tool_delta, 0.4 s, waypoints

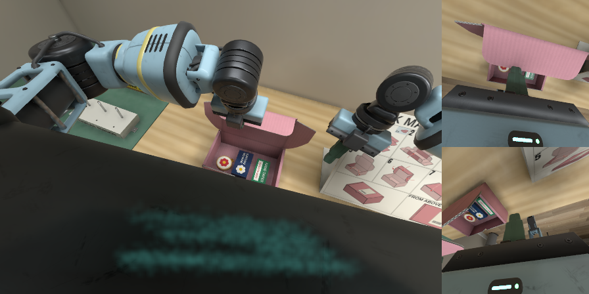R 287 429 234, -20 97 -15, 81 8 -58, 0. L 51 383 314, 11 95 30, 94 -1 -33, 0. Base. Head 16 58. Camera 611, 0 85 53, 100 0 0

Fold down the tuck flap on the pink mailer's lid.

R528485494500500500501 L500500545500499500500 B500500500
